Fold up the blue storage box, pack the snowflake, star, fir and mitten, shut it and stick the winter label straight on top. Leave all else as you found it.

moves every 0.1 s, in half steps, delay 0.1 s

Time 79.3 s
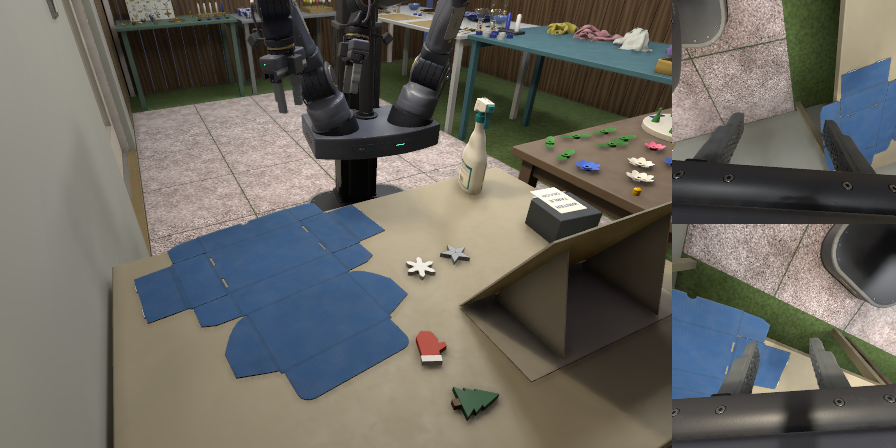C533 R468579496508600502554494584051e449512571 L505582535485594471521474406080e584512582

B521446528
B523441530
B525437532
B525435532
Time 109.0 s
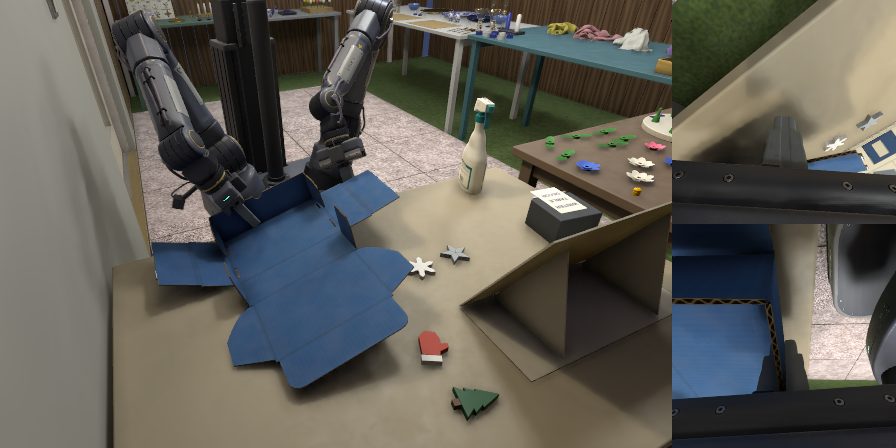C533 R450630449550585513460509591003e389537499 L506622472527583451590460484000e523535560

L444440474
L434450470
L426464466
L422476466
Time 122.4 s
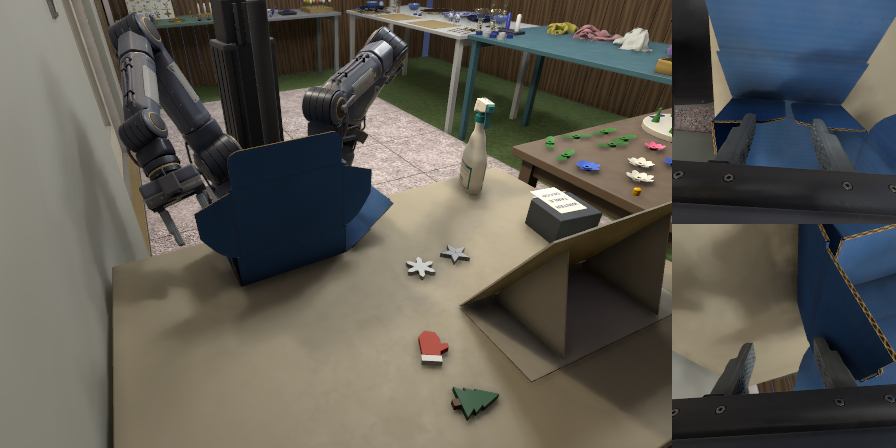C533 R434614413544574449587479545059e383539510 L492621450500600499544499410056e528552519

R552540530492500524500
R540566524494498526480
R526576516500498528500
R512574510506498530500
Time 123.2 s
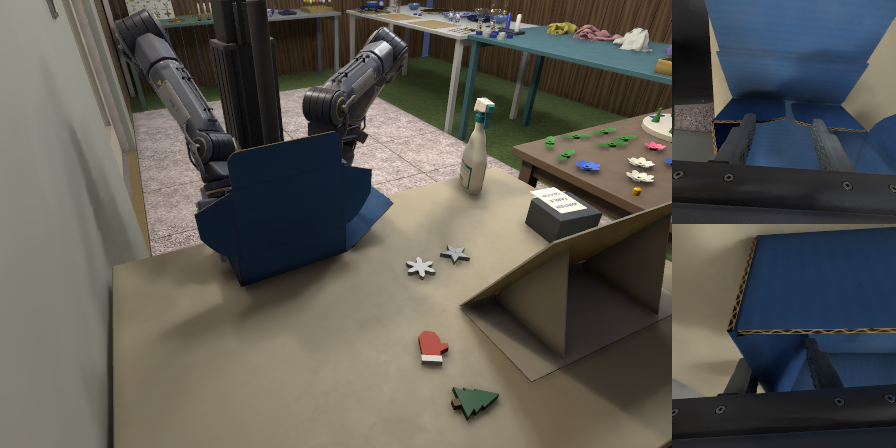C533 R445634418514586451588512545038e394537492 L492621450500600499544499410056e528552519

hold
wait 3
R494504498500500502490
R492502496500500502490
R490502494500500500462
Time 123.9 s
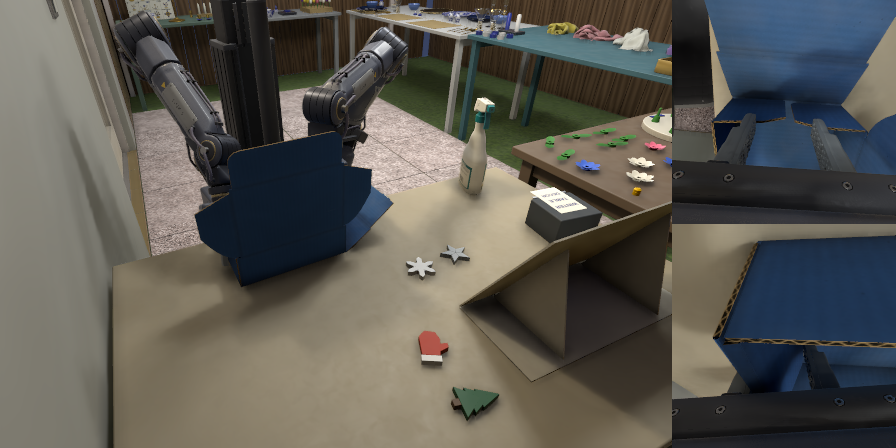C533 R444634418512587451588514546039e394537491 L492621450500600499544499410056e528552519

R488502494 L504522500
R488502494504502496500
R494504496506502490500
R498504500506500488500
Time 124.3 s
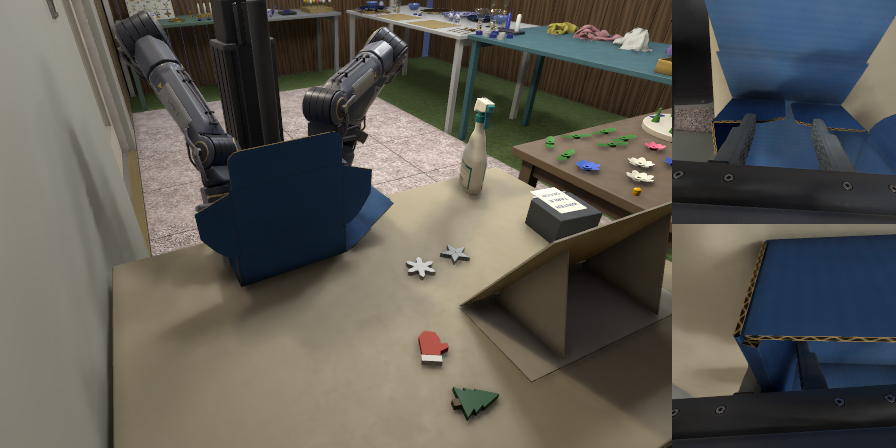C533 R443634417516587454588508546013e393537493 L492621450500600499544499410056e528552519

R502504502506500490500
R500504500502502496500
hold
R500504500500500500500
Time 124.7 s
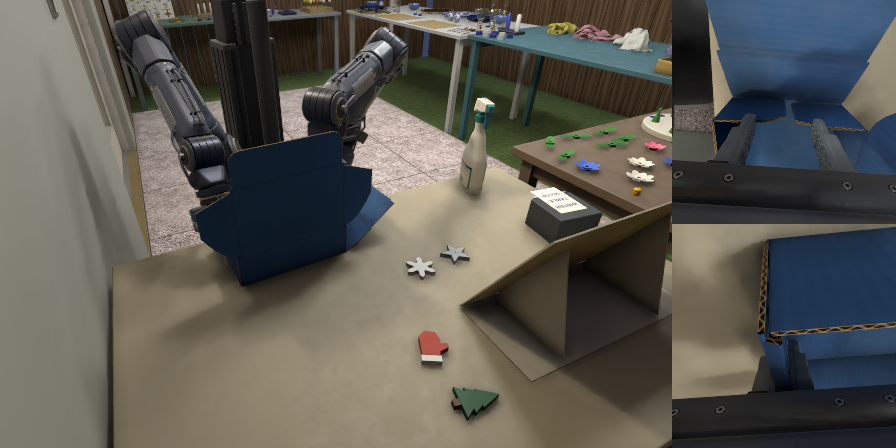C533 R443634417522588457589500546008e393537493 L492621450500600499544499410056e528552519

hold
hold
R500514500500500502507
R500524500498500504500
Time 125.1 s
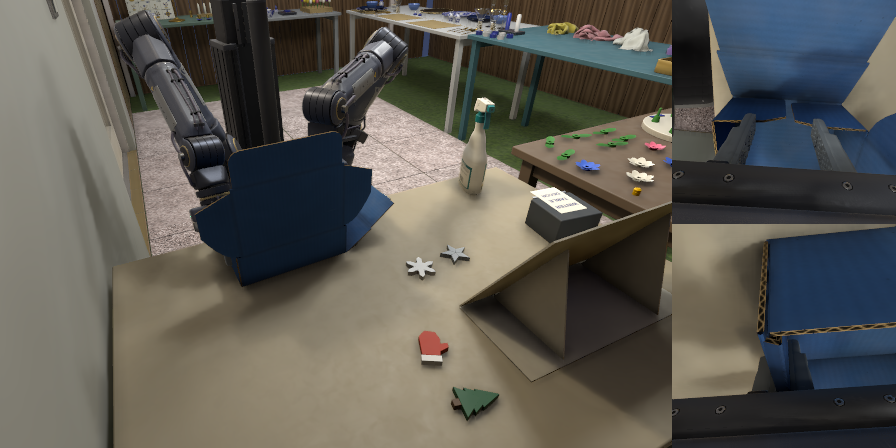C533 R443634417522588457589501546008e393537493 L492621450500600499544499410056e528552518

R500534500498500504500
R500544500498500504500
hold
R500532500498500504500
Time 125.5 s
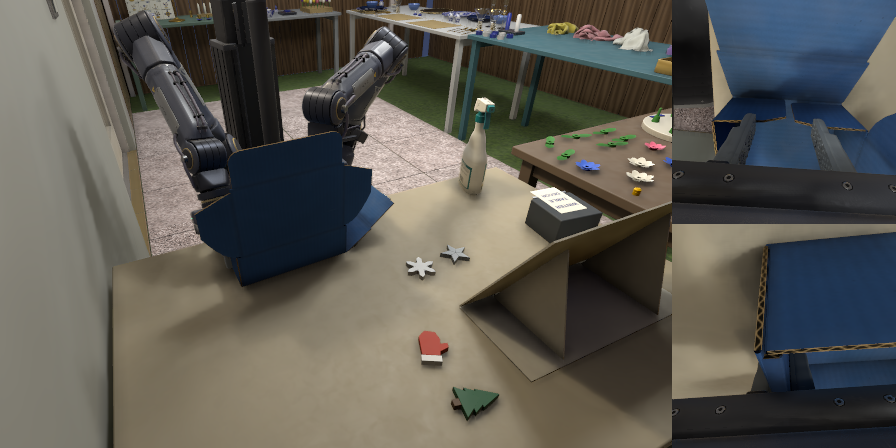C533 R443636417521588457589501546009e394537491 L492621450500600499544499410056e528552518

hold
R500530500
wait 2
R500522500496500502490 L500502504496486502500
R500516500 L498484510490472504500
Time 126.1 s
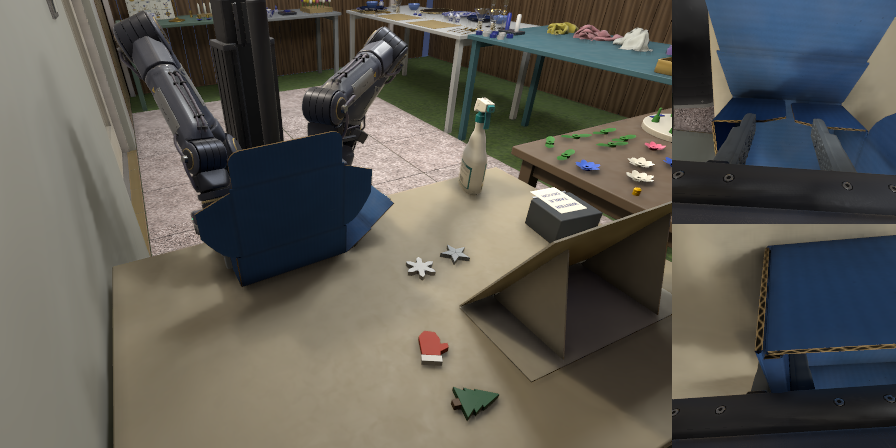C533 R443636417520588457589502546009e394537492 L492621450500600499545499411056e528551519

L494472520484466506500
R498514498 L496470526484466506500
L498480536484466506500
L498490542484466504500
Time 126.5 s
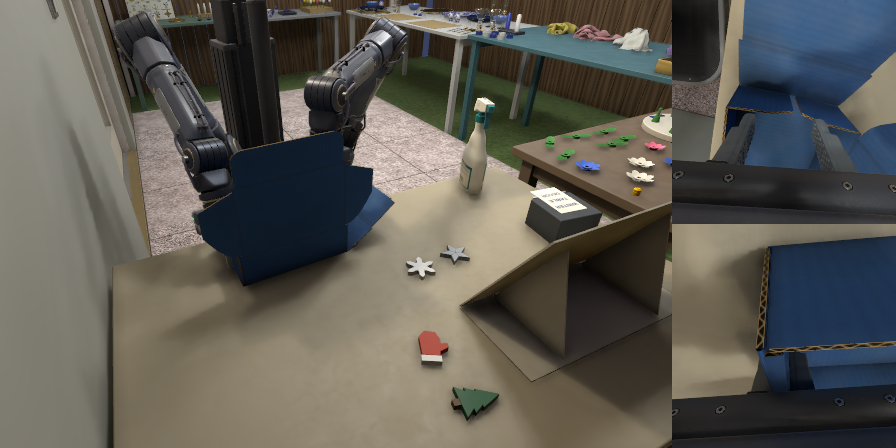C533 R444636418521588458588502547009e394537492 L492616454498599488565492425058e529545531

L498498546484466504500
L496500550484466504500
L498500550484466506500
L498500550484466506500
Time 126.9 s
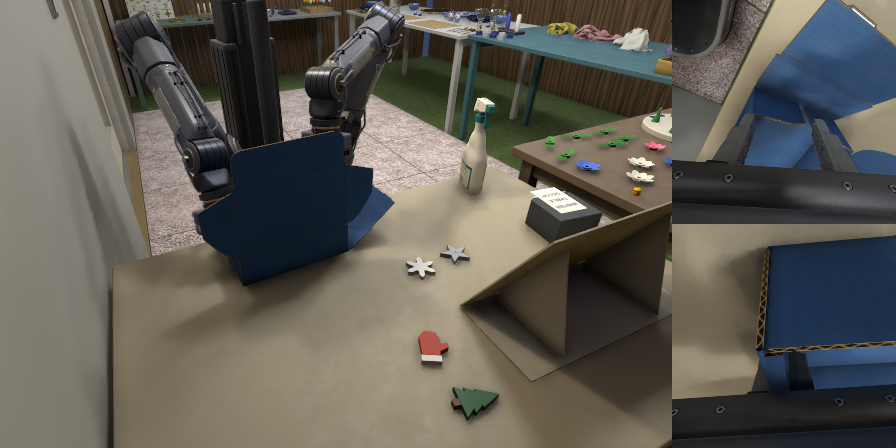C533 R444636418521588458588502547009e394537491 L491615464499597476582487444058e528539546

L500500550484466506500
L498502548484466504500
L500504546484466504500
L506506542484466504500
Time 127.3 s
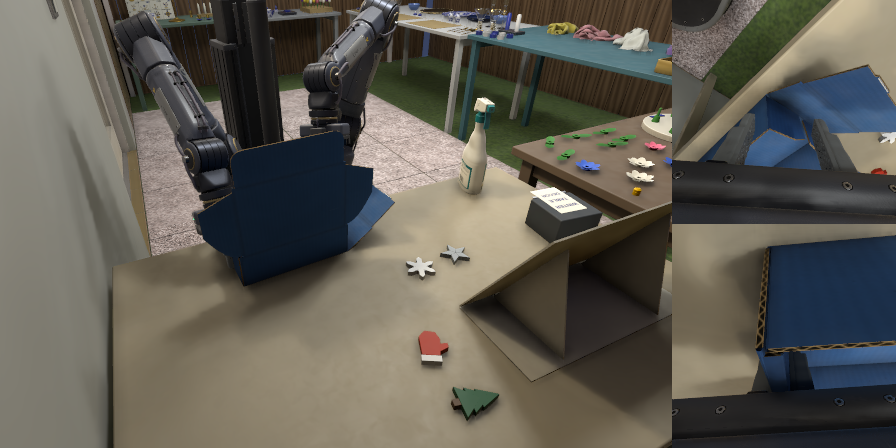C533 R444636418521588458588502547009e394537491 L491615474503593464593485468058e526536561

L514512538484466506500
L522520530486466506500
L534530522486466504500
L542536514484466504500
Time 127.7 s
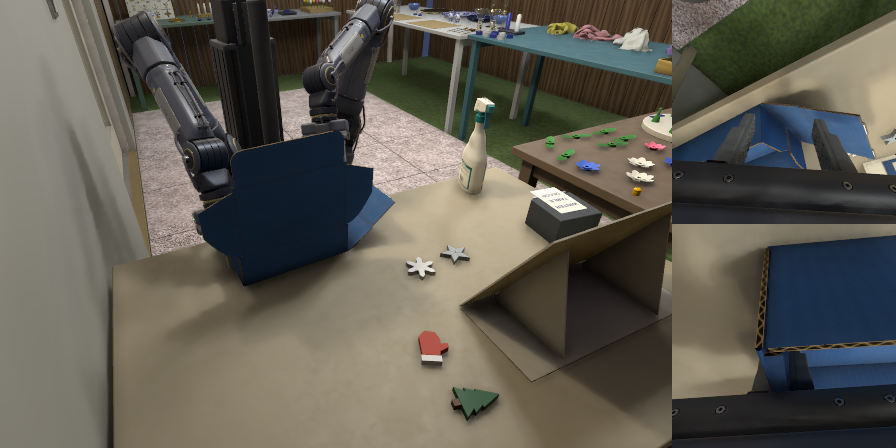C533 R444636418521589458588502547009e394537491 L495618481509589456599486494058e525535570

L546540512484466504500
L546538512484466504503
L546540512484466504500
L548540510484466506500
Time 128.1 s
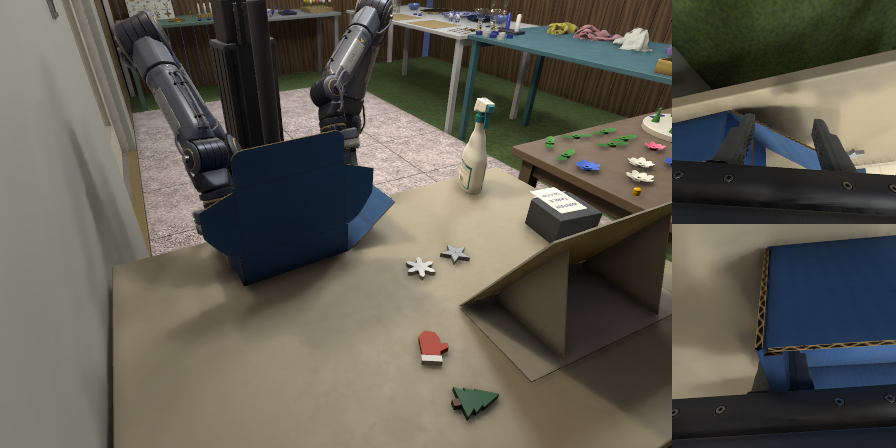C533 R444636418521589458588502547009e394537491 L504625484519584449598490519058e525535572

L548538504484466506500
L546536492482468504500
L546534466482476502500
L542532448482486500500
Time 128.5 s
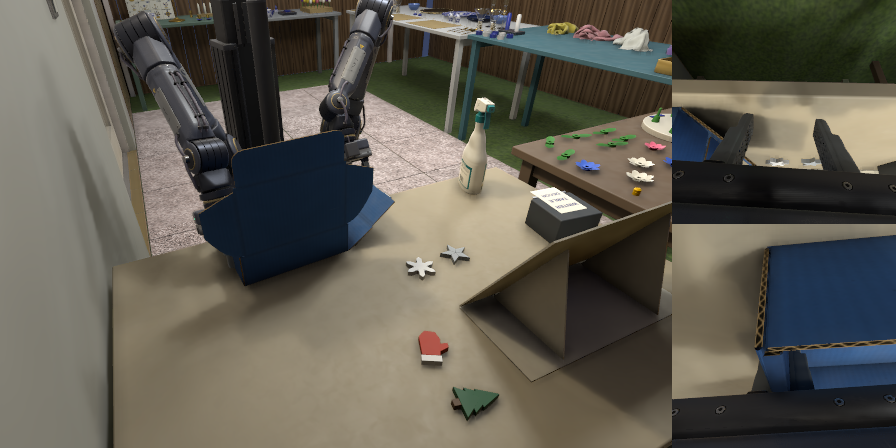C533 R444636418521589459588501547009e394537491 L514633483528578444591497542061e525535565

L528520458488492500500
hold
hold
hold
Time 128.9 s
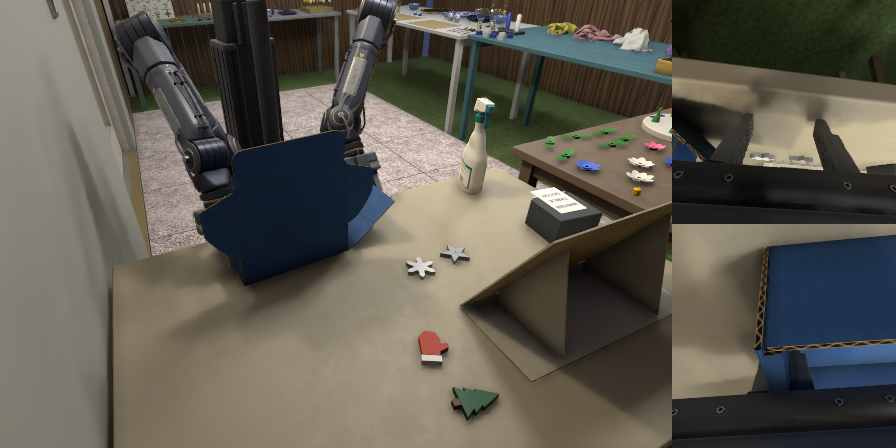C533 R444636418521589459588501547009e394537491 L518636477531574441589500546061e526536559

L478472492492500512500
L456444484486498524500
L448432478486498526500
L450434472488500522500
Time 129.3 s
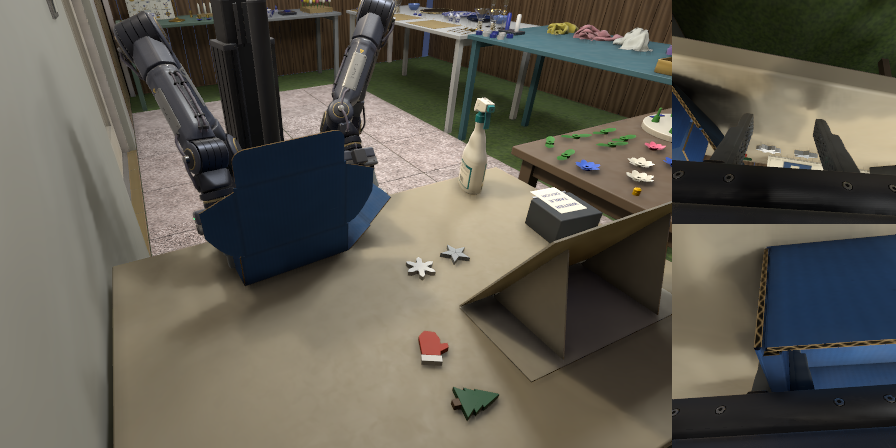C533 R444636418521589459588501547009e394537491 L513628475523573436588513546061e526535567

L462438460490500518500
L476444446492500514500
L500462434
L516478426
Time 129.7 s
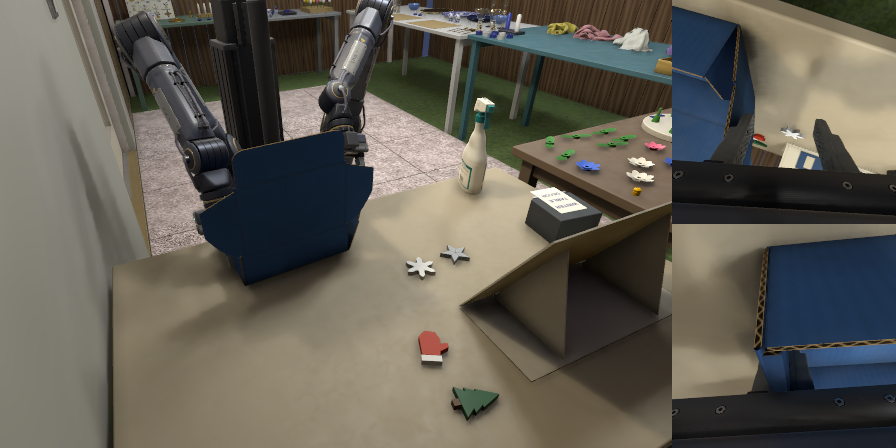C533 R444636418521589459588501547009e394537491 L506616465515572432585526545061e526535566

L508490426504500496500
L488494430508500492500
L460502444510500486500
L444516460514500484500
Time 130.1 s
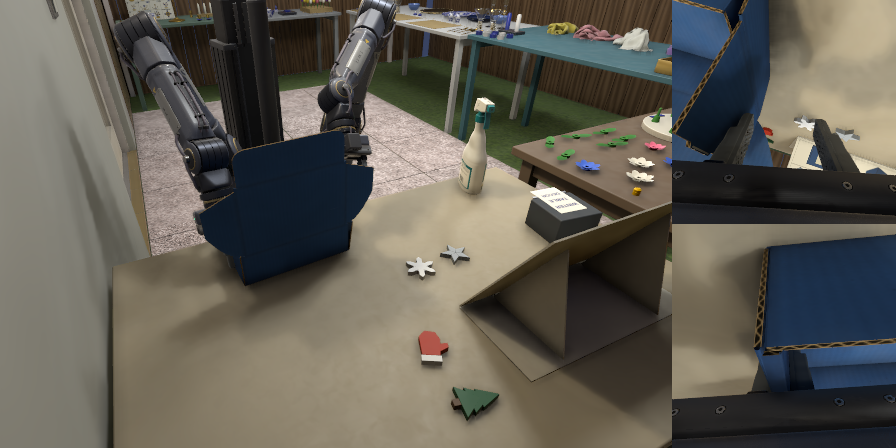C533 R444636418521589459588502547009e394537491 L505613451517574435586521546061e524536551

L446542472516500482500
L458564480516502482479
L476572490522502484500e476526420
L490572496528500488500
